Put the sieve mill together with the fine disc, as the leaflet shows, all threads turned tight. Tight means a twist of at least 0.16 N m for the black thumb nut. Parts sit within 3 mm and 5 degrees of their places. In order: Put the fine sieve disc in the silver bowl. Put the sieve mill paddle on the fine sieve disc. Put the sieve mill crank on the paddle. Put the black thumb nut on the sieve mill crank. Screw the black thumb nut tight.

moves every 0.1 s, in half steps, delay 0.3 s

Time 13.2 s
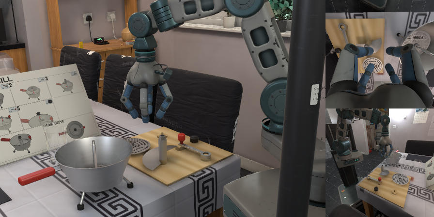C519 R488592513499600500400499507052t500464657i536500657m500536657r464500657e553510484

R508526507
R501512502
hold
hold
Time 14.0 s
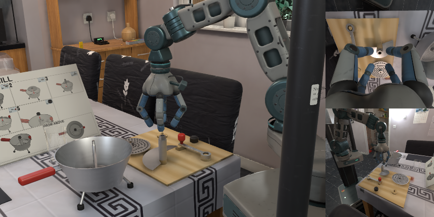C519 R499602521500600500400500507052t500464657i536500657m500536657r464500657e557510488

R501570497i495500499m500496499r504500499
R501560497t500507498i488500496m500488496r512500496
R500542500t500502500i496500499m500497499r504500499
R501522502t500506498i492500497m500492497r509500497
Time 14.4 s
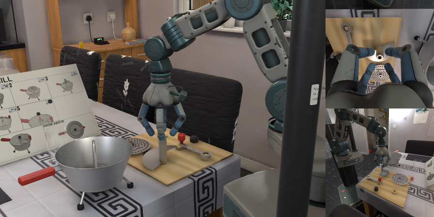C519 R499610521500600500400500507045t500468657i533500657m500533657r468500657e555512490

Rt500496501i506500502m500506502r493500502
hold
Rm500506503
Rt500498501
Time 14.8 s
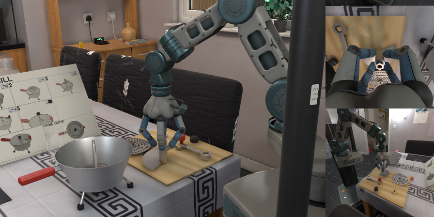C519 R499620521500600500400500507035t500472656i525500655m500526655r475500655e551514492

Rt500503501i497500501m500497501r503500501
Rm500496500
Rt500505500i496500500m500495500r504500500
Rt500505500i495500500m500495500r505500500
Rt500505500i495500500m500495500r505500500
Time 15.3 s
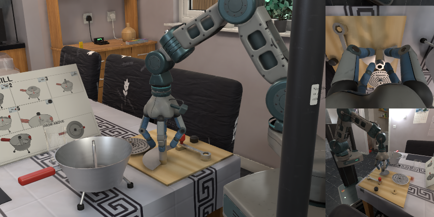C519 R499620521500600500400500507041t500470658i529500657m500530658r470500657e551514492

Rt500505500i495500500m500495500r505500500
Rt500505500i495500500m500495500r505500500
Rt500505500i495500500m500495500r505500500
Rt500505500i495500500m500495500r505500500
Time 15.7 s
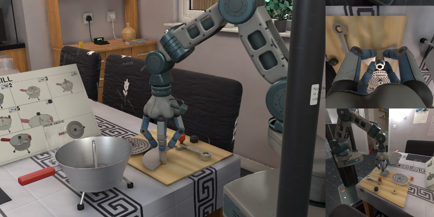C519 R499620521500600500400500507029t500476658i524500658m500524657r475500658e551514492

Rt500501500i499500500m500499500r501500500
Rt500509495i487500493m500487493r513500493
Rt500517490i475500485m500474485r525500485
Rt500522486i467500478m500466477r533500478
Rm500467478
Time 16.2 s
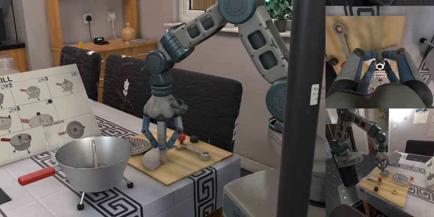C519 R499620521500600500400500507022t500480658i521500658m500521658r479500658e551514492

R500490500t500520488
R500472500
R500456500t500520489
R500448500
